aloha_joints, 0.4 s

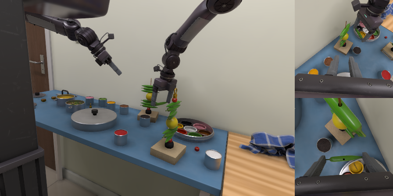R joints 73 28 -109 81 -52 -7 65, 487 -95 941, 4 16 -99, 97 -25 0, 94. L joints 10 67 -53 133 -15 -36 59, 385 101 1069, 53 -45 -72, -65 -76 0, 25. Torso joints 945. Base. Camera -233 -510 1188, 79 55 -27, 59 -81 7
[0.167, 1.172, -0.932, 2.323, -0.266, -0.630, 1.023, 0.23, 1.273, 0.488, -1.898, 1.409, -0.907, -0.122, 1.139, 0.86, 0.945, 0.000, 0.000, 0.000]

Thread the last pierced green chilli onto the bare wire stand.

[0.167, 1.171, -0.933, 2.322, -0.266, -0.630, 1.023, 0.23, 1.266, 0.525, -1.806, 1.490, -0.985, -0.218, 1.439, 0.84, 0.945, 0.000, 0.000, 0.000]
